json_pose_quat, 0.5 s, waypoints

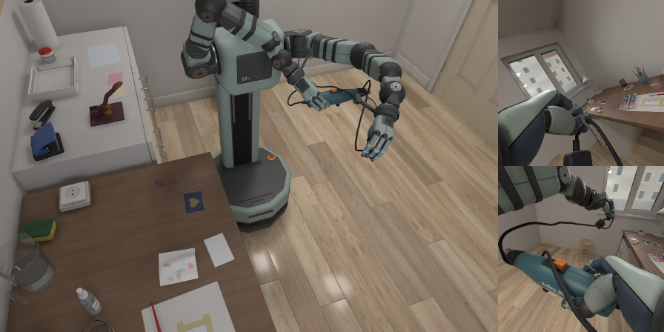R 402 158 269, 8 68 -73, 99 -10 1, 38, tips 14 12 104, 19 64 105, 7 61 106, -10 61 102. L 733 105 344, 32 -55 -77, -77 32 -55, 0, tips 11 -47 99, 18 -37 103, 4 -31 99, -10 -38 103. Camera 1254 -400 1025, -64 21 -74, 32 95 0
{"right": {"position": [0.402, 0.158, 0.269], "rotation": [0.244, -0.687, -0.625, -0.279], "gripper": 0.038, "thumb": [0.014, 0.012, 0.104], "index": [0.019, 0.064, 0.105], "middle": [0.007, 0.061, 0.106], "ring": [-0.010, 0.061, 0.102]}, "left": {"position": [0.733, 0.105, 0.344], "rotation": [0.001, 0.473, -0.813, 0.339], "gripper": 0.000, "thumb": [0.011, -0.047, 0.099], "index": [0.018, -0.037, 0.103], "middle": [0.004, -0.031, 0.099], "ring": [-0.010, -0.038, 0.103]}}

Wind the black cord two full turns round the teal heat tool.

{"right": {"position": [0.458, 0.124, 0.394], "rotation": [0.261, -0.677, -0.600, -0.338], "gripper": 0.023, "thumb": [0.022, 0.073, 0.064], "index": [0.017, 0.025, 0.087], "middle": [0.004, 0.036, 0.096], "ring": [-0.010, 0.053, 0.100]}, "left": {"position": [0.708, 0.121, 0.203], "rotation": [0.017, 0.452, -0.825, 0.338], "thumb": [0.023, -0.083, 0.060], "index": [0.014, -0.008, 0.080], "middle": [0.005, -0.025, 0.095], "ring": [-0.010, -0.038, 0.102]}}
